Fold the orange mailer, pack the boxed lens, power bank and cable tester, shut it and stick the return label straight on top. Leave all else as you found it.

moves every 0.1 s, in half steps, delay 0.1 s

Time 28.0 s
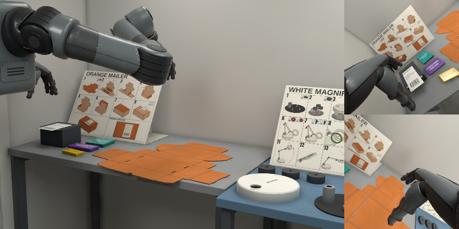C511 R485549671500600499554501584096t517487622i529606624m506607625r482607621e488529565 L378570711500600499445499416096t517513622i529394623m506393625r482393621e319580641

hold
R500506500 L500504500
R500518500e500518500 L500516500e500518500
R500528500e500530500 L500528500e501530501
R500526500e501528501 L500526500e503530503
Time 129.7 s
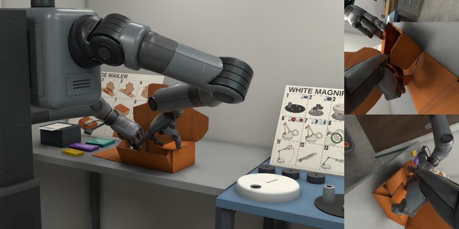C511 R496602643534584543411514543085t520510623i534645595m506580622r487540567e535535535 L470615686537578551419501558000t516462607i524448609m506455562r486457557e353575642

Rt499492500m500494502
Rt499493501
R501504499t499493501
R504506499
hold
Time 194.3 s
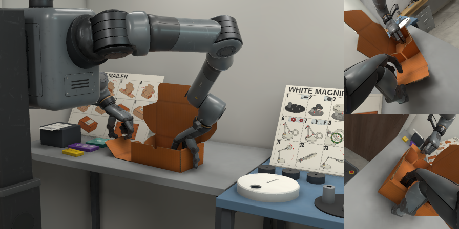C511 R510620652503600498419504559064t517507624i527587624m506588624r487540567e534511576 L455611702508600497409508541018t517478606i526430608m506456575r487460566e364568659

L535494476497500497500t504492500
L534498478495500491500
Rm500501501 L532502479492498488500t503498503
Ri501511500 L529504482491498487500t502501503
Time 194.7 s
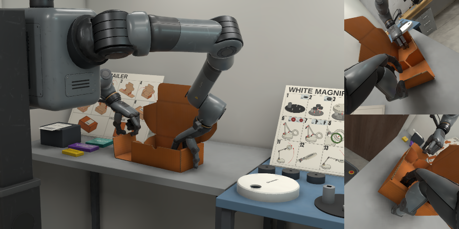C511 R510620652503600498419503559065t517507624i527588624m506588624r487541567e534511576 L462607697512599496410513541010t519470604i526430608m506456575r487460566e366568659

L528508483491500484500t501504504
L531512483490500477500t500506504
R500532500m500500501 L531516483486500470500t499507504
L523520490485500468500t498508504
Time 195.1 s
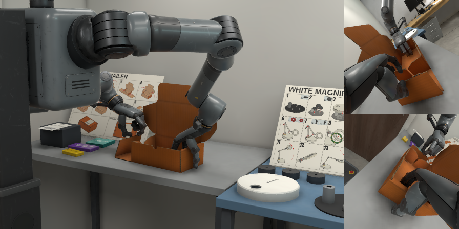C511 R510620652503600498419503559065t517507624i527588625m506588625r487541567e534511576 L469607692527596489413529539011t520470606i526430608m506456575r487460566e368571655

L517520495486500470500t498508503
Rm500500501 L514514498489500475500t498505501
L513514499491500481500
L510510502495500488500
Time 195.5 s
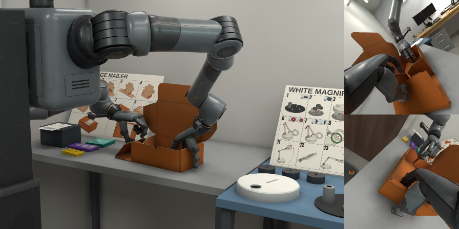C511 R510620652503600498419503559064t517507624i527587625m506588625r487540567e534511576 L472609690545587480421549536019t518479609i526430608m506456575r487460566e370575650

Lt499500499
R500532500m500500501
L503506506t499499499
Ri501511498 Lt499499499
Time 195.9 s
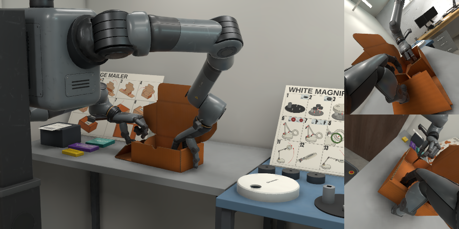C511 R510620652503600498419503559064t517507624i527587625m506588625r487540567e534511576 L473610689548585479422553535020t517479608i526430608m506456575r487460566e370576649

Lt499498499
Rm500499500
L504506504t500498500
Rm500501501 L504506504
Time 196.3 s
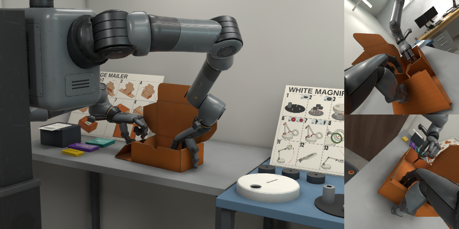C511 R510620652503600499419503559065t517507624i528591624m506586624r487540567e534511576 L473610689548585479422553535018t516478607i526430608m506456575r487460566e370576649

Ri501506500
Ri500505501m500501502 Lt501499500
R501532499i500504501m500501502
Ri500503501 L501504504499502501500t501496500i500504500
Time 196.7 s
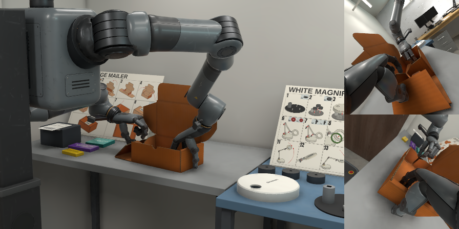C511 R510620652503600499419503559066t517507624i528591625m506586624r487540567e534511576 L473610689548585479422552535017t517477607i526430608m506456575r487460566e370576649

Ri500503500m500502501 L496506504501504507500t500496500
Ri500502500 L493506507504504510500t500496500i499504500
Rm500503501 L490506507504506510500i500504500
Ri500501500 L491506505504506510500i499504500
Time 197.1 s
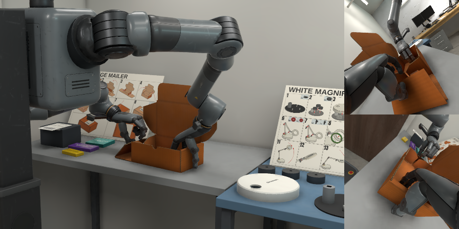C511 R510620652503600499419503559065t517507624i528590625m506586625r487540567e534512576 L471610689544588480421548538011t517473607i526434608m506456575r487460566e370575650

L491506505505506509500t500499500i499504500
Ri500500499 L491506505504506510500t500498500i499504500
Ri500499500m500504501 L491506505504506510500t500497500i499504500
L490506507504506510500t500502500i499504500
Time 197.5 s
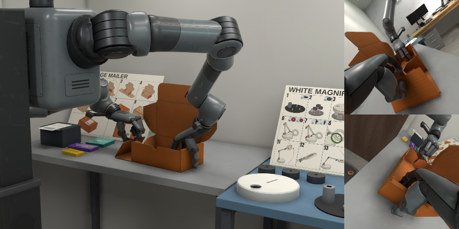C511 R510620652503600499419503559065t517507624i528590624m506586624r487540567e534512576 L468611690536591481420541544006t517471607i525439609m506456575r487460566e369574652

Ri500498501m500505502 L490506507504506510500i499504500
L491504505504504510500i499504500
Ri500497501m500506502 L494504508505502512500i499504501
Ri500497501 L495506510508502515500i500505500
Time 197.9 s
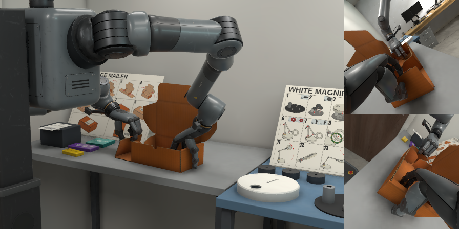C511 R510620652503600499419503559065t517507624i528590624m506585624r487540567e534512576 L465611690529594483419533548006t517473607i525444609m506456575r487460566e368572654

Ri500496501m500507502 L495508510509502516500i499505500
L494510511509500516500t501496500i500503498m500500499
Ri499495501 L494510511509500519500t501489497i499507495m500500498r500500498
Ri499494501m500508502 L494512511509500519500t502483494i499511491m500500497r500500497
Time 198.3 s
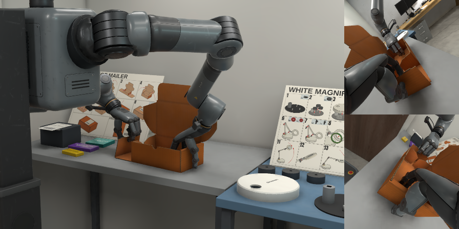C511 R510620652503600499419503559065t517507624i528590625m506586624r487540567e534512576 L462611692517598491416520551002t517471607i524449608m506456573r487460566e367570657

L494512511509500516500t502485493i499512491m500500497
Ri499493500m500509501 L494512511509500516500t502485493i499512492m500500497r500500497
L494512511508500517500t502485494i499512493m500500497r500500497
Ri499493500 L495514510506500516500m500500497
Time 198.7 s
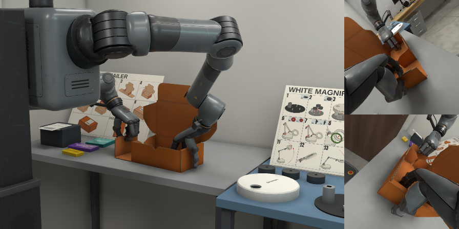C511 R510620652503600499419503559064t517507624i527590625m506585625r487540567e534512576 L460612694505600498414505551000t518467606i524452606m506456569r487460562e367568659

Ri499492501m500510502 Lt502485493m500500497r500500497
Lm500500497
Ri499491501m500511502
Ri499490501m500511501 Lm500499498r500499498
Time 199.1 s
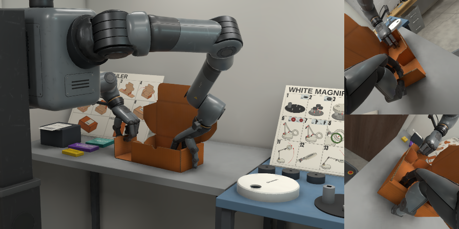C511 R510620652503600499419503559065t517507624i527590625m506586625r487540567e534512576 L459612694500600501414500551000t517467607i524452606m506456565r487460559e367567660

L503504503501500504500
Rm500512501 L510488499505500509500
Rt500499500i499494501m500506501 L517472492506502513500r500499499
Rt500504500i500497500m500498500r500500499 L526460487509502516500
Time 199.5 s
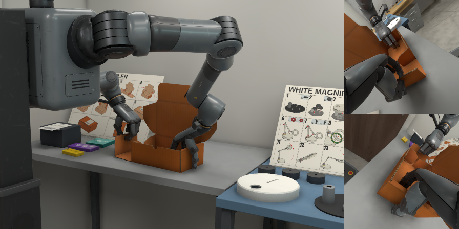C511 R509620652502600499419503559066t517506624i527589625m506589625r487540567e534512576 L460610693496600503414495551000t517466607i524452607m506455563r487459558e368567661

Rt500509500i500496500m500494500r500500497 L532460482509500516500
Rt501514499i500493500m500492499 L538464479509500516500
Rt500508500i500495501m500493500r500500497 L542468475509500516500t503482491i499515489r500499499
Ri500494501m500494500r500500497 L548474473509500516500
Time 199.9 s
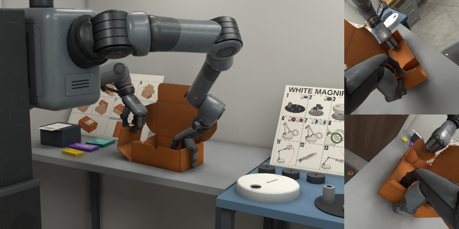C511 R509620652502600499419503559057t517513624i527589624m506584624r487540564e534512576 L466601689484598510416481550000t517466607i524452608m506455563r487458557e374564665

Rt500501500i500494500m500499500r500500497 L550480471508502515500
Rt500500499i500495500m500501500r500500497 L551486470508502515500
Rt500499500r500501498 L548494473506500513500
Rt500498500i500496501m500502501 L542500478504500510500
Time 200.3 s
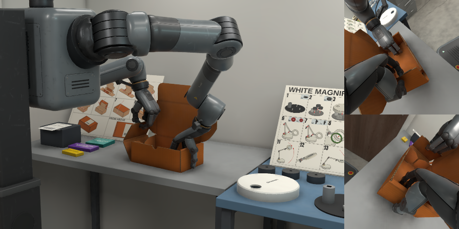C511 R509620652502600499419503559056t517512623i527589624m506581624r487540561e534512576 L475595682473595518418467548000t517466607i524452609m506455563r486457556e385561667

R507532496m500503501r500501501 L532504485501502507500
Rt500498500i500497501r500500503 L519506494500502503500
hold
Rr500499503
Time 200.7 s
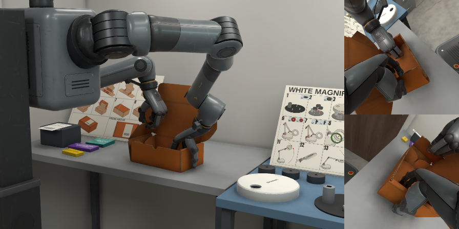C511 R509620652503600499419503559059t517510624i528590624m506581624r487541562e534512576 L480595678468593520420462547000t517466607i524452609m506455563r486457556e393560668

hold
Lt503485493i499512492
Rr500500501 Lt502491502i500502504m500503509r500500501
Lt500511515i502476517m500496536r500501503
Lt497533516i504456516m500465557r500503506
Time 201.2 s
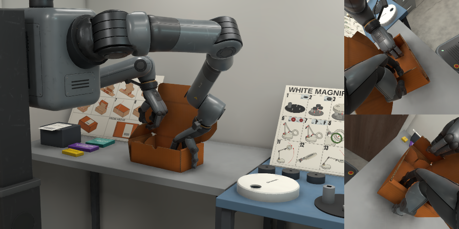C511 R509620652503600499419503559059t517510624i528590624m506581624r487540564e534512576 L480595678469593520420463547000t517466609i524451611m506456565r486457556e393560667

Lt499545509i504454509m500440550r500501507
Lt499532502i503469500m500441526r500501506
Lt502518497i502485497r500500505
Lt502508498i501490497m500487499r500501503
